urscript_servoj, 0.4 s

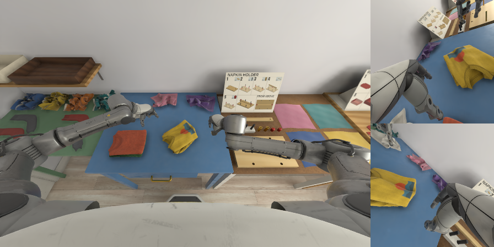R joints 33 53 -69 126 12 -67 71, 527 -158 913, 1 2 -100, 96 27 2, 22, tips 14 24 134, 16 77 135, 7 47 80, -11 43 71. L joints 33 56 -52 112 53 -48 12, 594 217 913, -1 -2 -100, -70 72 0, 61, tips 10 3 134, 16 -102 137, 7 -47 79, -11 -43 71. Torso joints 840. Base. Head 0 54. Camera 129 1 1529, 58 0 -81, 0 -100 0
servoj([0.5747, 0.9279, -1.2007, 2.1966, 0.2174, -1.1736, 1.2344]) # right
rq_move(201) # right
set_thumb([0.014, 0.024, 0.134]) # right
set_index([0.016, 0.077, 0.135]) # right
set_middle([0.007, 0.047, 0.080]) # right
set_ring([-0.011, 0.043, 0.071]) # right
servoj([0.5677, 0.9839, -0.9131, 1.9581, 0.9227, -0.8417, 0.2162]) # left
rq_move(105) # left
set_thumb([0.010, 0.003, 0.134]) # left
set_index([0.016, -0.102, 0.137]) # left
set_middle([0.007, -0.047, 0.079]) # left
set_ring([-0.011, -0.043, 0.071]) # left
set_torso([0.840])
set_base([0.000, 0.000, 0.0000])
set_head([0.0014, 0.9432])

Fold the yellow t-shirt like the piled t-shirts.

servoj([0.5622, 0.7908, -1.2414, 2.1928, 0.1038, -1.3265, 1.3420]) # right
rq_move(210) # right
set_thumb([0.014, 0.027, 0.134]) # right
set_index([0.016, 0.075, 0.135]) # right
servoj([0.6037, 0.9667, -0.9596, 1.9333, 1.0154, -0.8050, 0.0962]) # left
rq_move(114) # left
set_thumb([0.011, -0.002, 0.134]) # left
set_index([0.016, -0.102, 0.135]) # left
set_middle([0.007, -0.047, 0.080]) # left
set_ring([-0.011, -0.043, 0.072]) # left
set_base([0.000, 0.000, 0.0003])
